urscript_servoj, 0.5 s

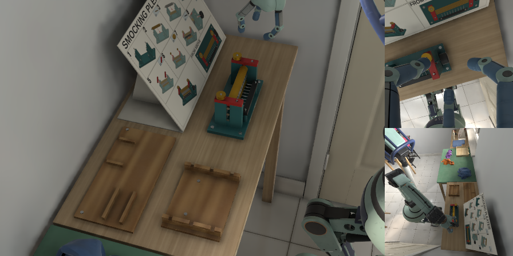R joints 37 -4 103 18 56 96, 410 -227 179, 29 -4 -96, -73 -66 -19, 62, tips 0 -39 147, 34 20 147, -34 20 147. Torso joints 81. Base. Camera 171 927 1051, 24 -64 -73, -95 -31 -4
servoj([0.6391, -0.0638, 1.7926, 0.3214, 0.9784, 1.6715])
rq_move(143)
set_thumb([0.000, -0.039, 0.147])
set_index([0.034, 0.020, 0.147])
set_middle([-0.034, 0.020, 0.147])
set_torso([0.081])
set_base([0.000, 0.000, 0.0000])

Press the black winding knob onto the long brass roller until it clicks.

servoj([0.5977, -0.1687, 1.9157, 0.2437, 0.7861, 1.6811])
set_base([0.000, 0.000, -0.0001])
